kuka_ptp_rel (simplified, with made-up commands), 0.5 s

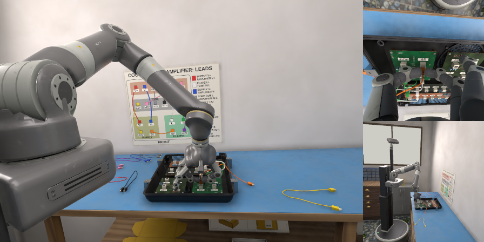R joints -27 63 -54 124 -61 -67 -11, 513 -109 54, 23 16 -96, -38 92 6, 4, tips 0 -15 158, 30 95 176, 0 12 161, -30 95 176. Torso joints 888. Base. Camera -128 -424 437, 85 50 -19, 49 -87 -8

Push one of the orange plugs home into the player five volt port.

PTP_REL {A1 -6.04, A2 3.27, A3 -3.60, A4 -6.76, A5 -17.91, A6 2.99, A7 19.65}
GRIP(0.0)
